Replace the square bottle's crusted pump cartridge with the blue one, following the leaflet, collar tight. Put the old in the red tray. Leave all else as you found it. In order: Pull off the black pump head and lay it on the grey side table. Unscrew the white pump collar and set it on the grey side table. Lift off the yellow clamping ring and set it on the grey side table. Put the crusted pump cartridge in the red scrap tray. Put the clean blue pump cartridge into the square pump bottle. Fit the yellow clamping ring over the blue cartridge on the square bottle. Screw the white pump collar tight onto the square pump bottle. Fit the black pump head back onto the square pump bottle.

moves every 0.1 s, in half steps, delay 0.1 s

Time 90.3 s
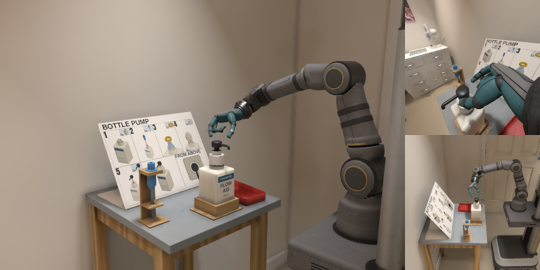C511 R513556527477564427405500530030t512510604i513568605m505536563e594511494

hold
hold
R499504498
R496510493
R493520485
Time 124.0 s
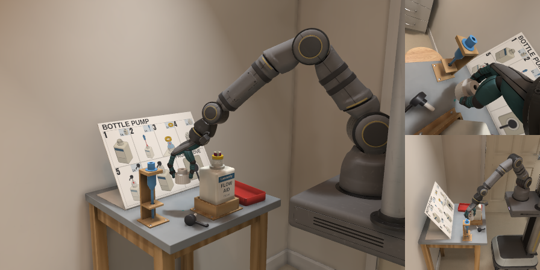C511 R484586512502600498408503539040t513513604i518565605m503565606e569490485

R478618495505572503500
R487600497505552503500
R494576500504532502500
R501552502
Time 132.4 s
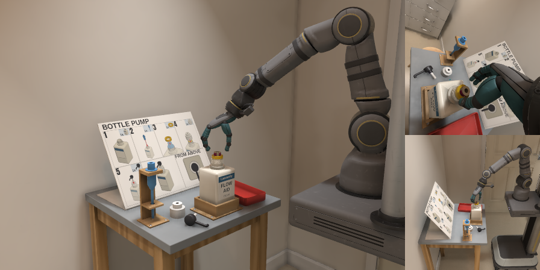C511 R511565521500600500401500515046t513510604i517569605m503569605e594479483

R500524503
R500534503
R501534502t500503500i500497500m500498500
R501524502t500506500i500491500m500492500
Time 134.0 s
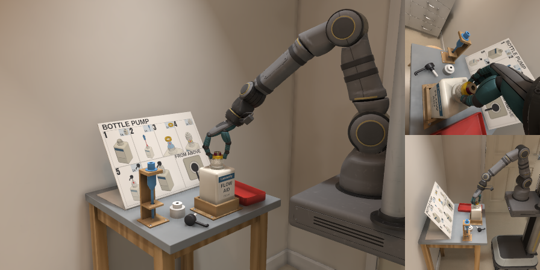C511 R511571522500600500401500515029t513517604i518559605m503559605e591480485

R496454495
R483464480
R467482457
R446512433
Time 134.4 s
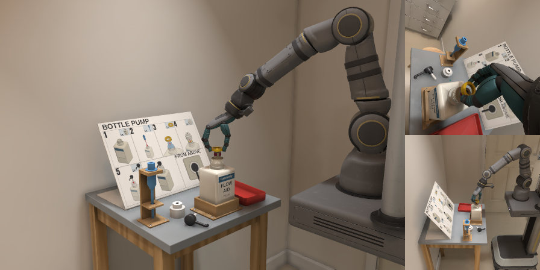C511 R510565520500600500401500515029t513517604i518558605m503559605e594479483

R431540414
R423564402
R422580401
R423590402500500503500
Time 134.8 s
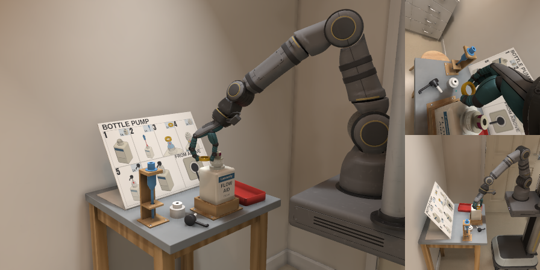C511 R499571507501600500401501515029t513517604i518558605m503558605e588480482

R429600406
R431608412
R438614417
R445620429
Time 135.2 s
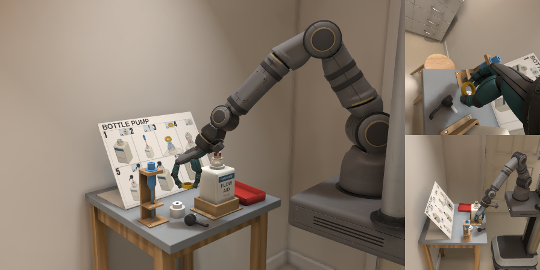C511 R487587491500600500401500515029t513517604i518558605m503558605e573487480

R457624442
R469614460
R482594479
R494566492
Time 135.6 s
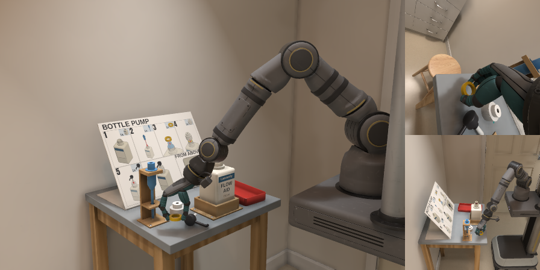C511 R480606482500600500401500515029t513517604i518558605m503558605e558498477

R499542498
R501524502
hold
Rt500506500i500497500m500498500
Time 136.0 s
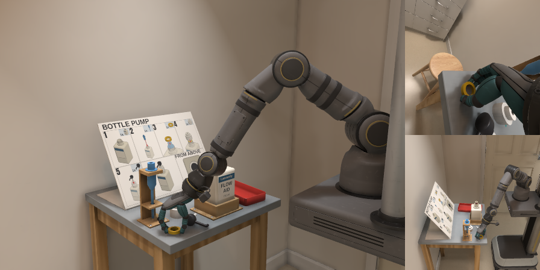C511 R479613481500600500401500515029t513517604i518558605m503558605e554504478

R501502502t500501500i500501500m500501500
R501500502t500499500
Rt500498500i500502500m500502500
Rt500497500i500502500m500502500
Rt500497500i500503500m500503500
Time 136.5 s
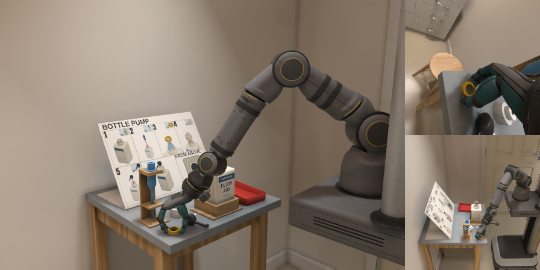C511 R479613481500600500401500515032t513515604i518560605m503560605e554504478

Rt500494500i500507500m500508500
Rt500493500i500508500m500509500
Rt500493500i499507500m501508500
Rt500501500i499501500m501501500
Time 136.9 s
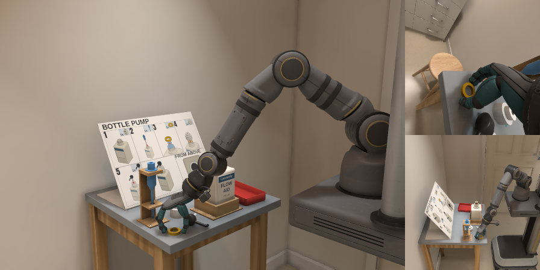C511 R479613481500600500401500515045t513510604i518567605m503567605e554504479

R500488503t500505500
R500470503t500510500i500495500m500497500
R502434506496498501500t500512499i500493500m500496500
R507402512493498501500t500511499i500493500m500496500
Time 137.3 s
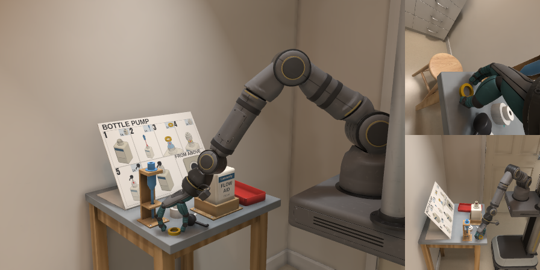C511 R479611481500600500401500515038t513515604i517566605m504567605e554503478

R516372526486498502500t500499500i500498500
R523360540480498501500m500498500
R535358560473498502500e594434562
R544366578466496503500e596446568
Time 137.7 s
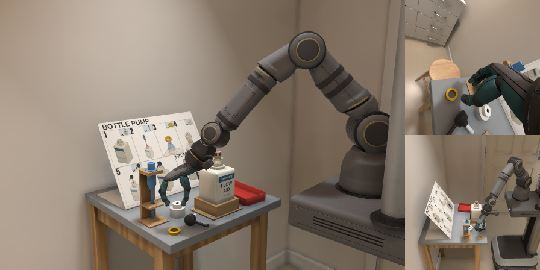C511 R482592485499600492401500514032t513518604i517562605m504563605e564493481

R554378593459494503500
R563390606453492503500
R571406618450492506500
R577420626449492504500
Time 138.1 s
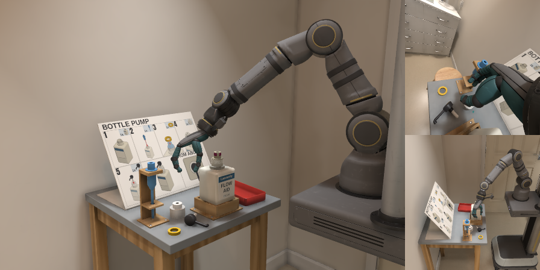C511 R490572499498596471401501511034t513517604i517562605m504563605e579486492

R581438631450494506500
R584456631454494505500
R579478616461496504500
R571498594469496503500
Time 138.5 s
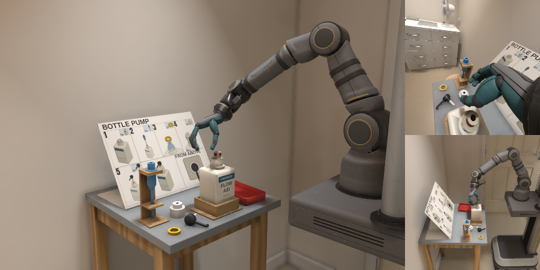C511 R503562518496585447400500507034t513517604i517562605m504563605e586486501

R552514558478496502500
R530522527486498502500
R514520504
R505514496494500500500
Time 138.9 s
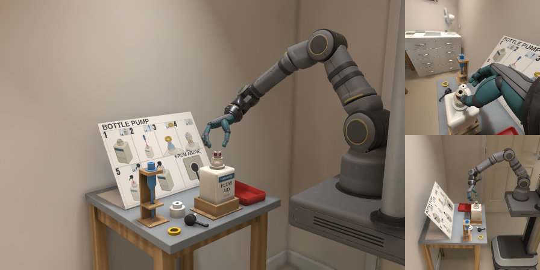C511 R511563527496577437400500506034t513517604i517562605m504563605e587490509

hold
hold
R500500500500500500500
hold
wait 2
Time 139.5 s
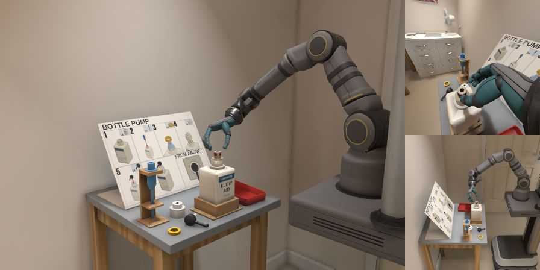C511 R511565526496576436400500506034t513517604i517562605m504563605e587491510

hold
R502508493
R501516486
R502522480
R500522479t500502500i500498500m500498500
R500516484t500507500i500493500m500492500
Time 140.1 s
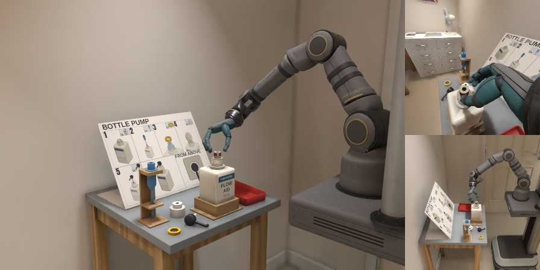C511 R511567524496576436400500506034t513517604i517562605m504563605e587490510

R501510492t500511500i500489500m500489500
R500504497t500501500i501500500m500501500
R500502500t500505499i500497499m499500500
Rt500507498i500496498m500500499
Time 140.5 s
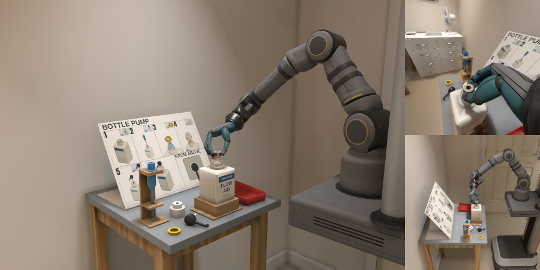C511 R511569522496576436400500506019t513523604i518555605m504555605e587490510

Rt500507499i500495499m500498500
Rt501506499m500497500
hold
Rt501507498i500495499
Rt501508498i499494499
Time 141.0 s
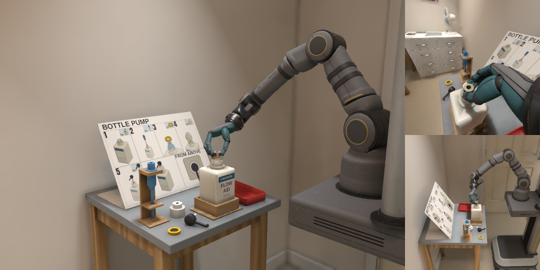C511 R511569522496576436400500506017t513525604i518555605m504555604e586491510

Rt501509497
Rt501510497i499493498m500497499
hold
Ri500492498
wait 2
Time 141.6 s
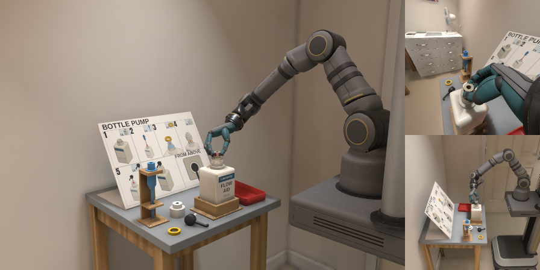C511 R511569522496576436400500506016t513526604i518554605m504554604e586491510

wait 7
Re518504516
Re533508530
Re545514541
Re547518544
Re549522545
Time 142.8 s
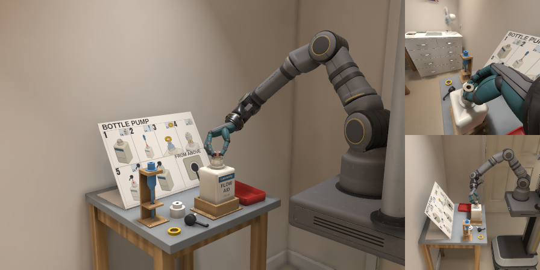C511 R511569522496576436400500506016t513526604i518554605m504554604e590491513

Re550528547
Rm500499500e550532547
Re550538547
Re549542545
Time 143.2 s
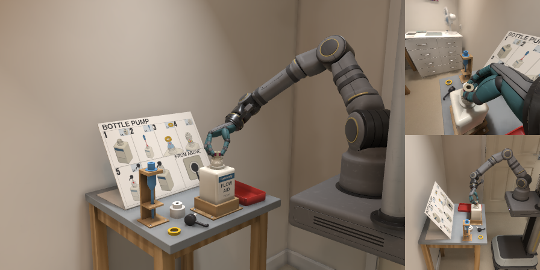C511 R511569522496576436400500506016t513526604i518554605m504554604e598495520

R501498502e546544542
R501484502e535528526
R500464503e522504505
R498428501t501508498i500493498e513478481
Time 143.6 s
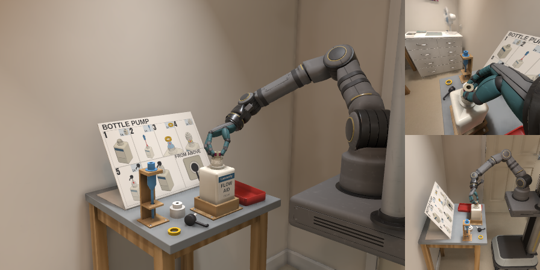C511 R512569522496577436400500506016t513526604i518554605m504554604e605502527

R500398500t501506499i500495498m500499500
R500376500
R500366500t501507498i499494498
R500364500t502509498
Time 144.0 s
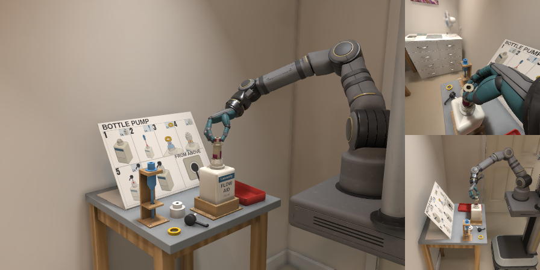C511 R511555523496577436400500506016t513525604i518554605m504554605e607497522

R500370500500500500500t502510497i499493498
R503390500503498500500
R506416500508496504500t501511497i500492498m500498500
R519454510518492506500t501510497
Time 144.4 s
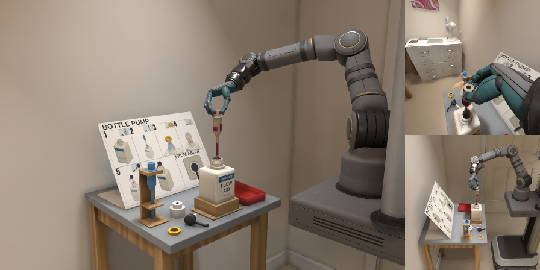C511 R511534522496577437400500506016t513526604i517554605m504554605e607490515

R535488520529486510500t501508498
R555530532547480515500t501506498i499493498m500499499
R570566540564474520500t501507498
R579598541582468526500t501509498e573488465
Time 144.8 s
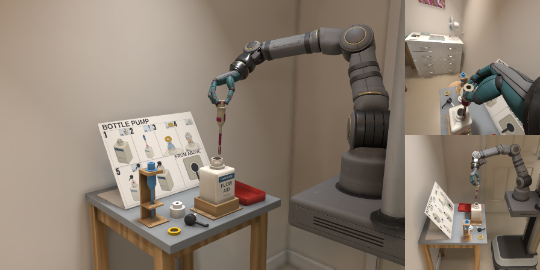C511 R516530525496585448400495499016t513526604i518554605m504554605e610488511

R580620540594462528500t501510497i500492498m500498500e590502477
R575634534601458530500t501511497e600520489
R570642530604458530500i500491498e602536503
R560648525597460528500
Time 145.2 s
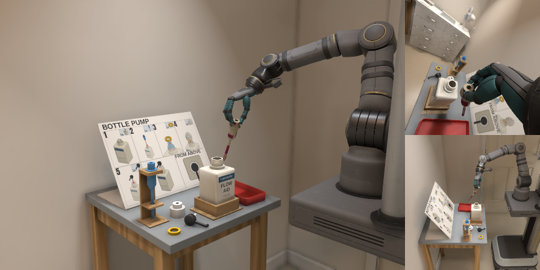C511 R528548533487599492404486476016t513526604i518554605m504554605e623487507

R552650522590464526500
R541654518576470522500
R534656513564476520500
R525650508550480516500
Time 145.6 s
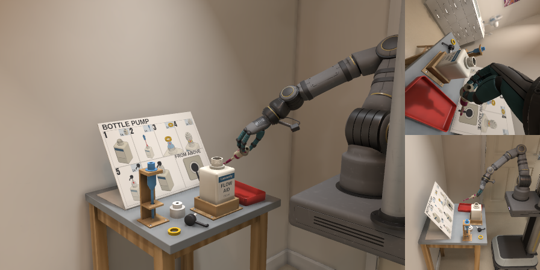C511 R537572539470588537414491450015t513526604i518554605m504554605e637497512

R517640504537484510500
R508612501526490507500
R504582499515494503500
R503546497
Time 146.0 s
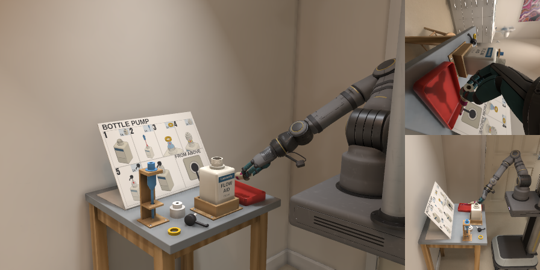C511 R540595540458574553420498440015t513526604i518554605m504554605e641513523

hold
R500506500t501507499i499493498
hold
Rm500499500
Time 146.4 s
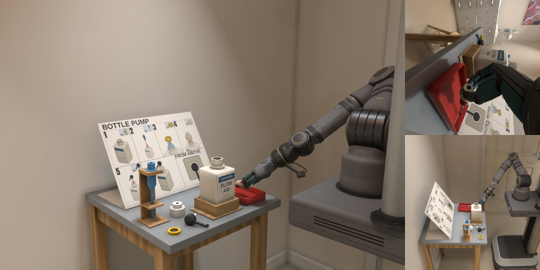C511 R540600540457572555421499439016t513526604i518554605m504553605e641517526

Rt502508498
R500508500502502499500
R499522496502504499500
R498536494
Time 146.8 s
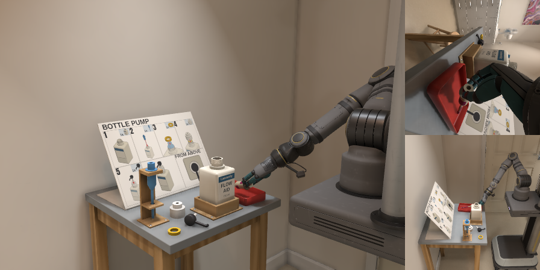C511 R540601540458572555420500439016t514525605i517554605m504553605e640516526

R498546494500504500500
R499544498
R499536498
R500522500t500508498i500493498
